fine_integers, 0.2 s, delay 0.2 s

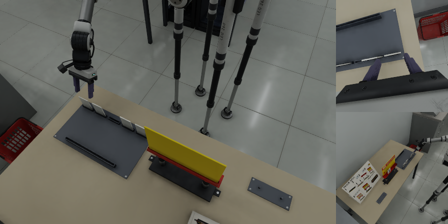R 745 -64 105, 38 15 -91, 36 -93 -1, 64. Base. Camera 833 645 869, -33 -43 -84, -76 64 -3
74538,-6412,10525,-29406,-5495,-6364,6398,0,0,0

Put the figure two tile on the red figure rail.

74640,-6601,10322,-29428,-5476,-6374,6398,2,-4,-2
